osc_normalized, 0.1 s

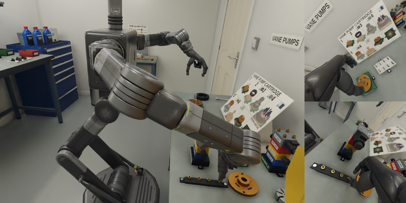R 455 -376 55, 0 0 -100, 17 99 0, 9, tips 15 30 124, 16 64 125, 6 43 74, -10 40 66, -22 39 60. L 413 189 247, 0 0 -100, -100 2 0, 72, tips 15 -3 125, 23 -90 126, 6 -91 126, -10 -40 66, -22 -39 59. Base. Camera 245 -865 530, -7 91 -41, 99 9 4

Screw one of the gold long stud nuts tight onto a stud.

[-0.004, 0.000, -0.020, 0.001, 0.001, 0.070, 0.81, 0.000, 0.000, 0.000, 0.000, 0.000, 0.000, 0.000, 0.000, 0.000, 0.000, 0.000, 0.000, 0.000, 0.000, 0.000, 0.000, 0.000, 0.000, 0.000, 0.000, 0.000, -0.51, 0.000, 0.000, 0.000, 0.000, 0.000, 0.000, 0.000, 0.000, 0.000, 0.000, 0.000, 0.000, 0.000, 0.000, 0.000, 0.000, 0.000, 0.000]
